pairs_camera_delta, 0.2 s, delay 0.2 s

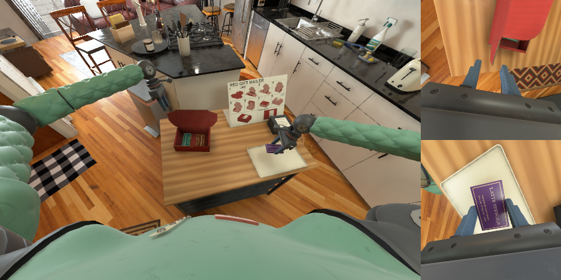R 365 42 789, -25 55 80, 4 -82 58, 56. L -262 -196 825, 24 70 67, -3 69 -72, 38. Base. Head -3 54. Camera 778, 0 -58 -82

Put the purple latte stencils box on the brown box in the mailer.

R: position x=-133 y=-28 z=+20 rotation rx=+0.3 ry=+15.7 rz=+22.5 grip=-9 | L: position x=+0 y=+0 z=-1 rotation rx=+0.1 ry=+0.0 rz=+0.0 | base forward=+0 left=+0 turn_left=+0.0 | head pan=+0.1 tilt=-0.2
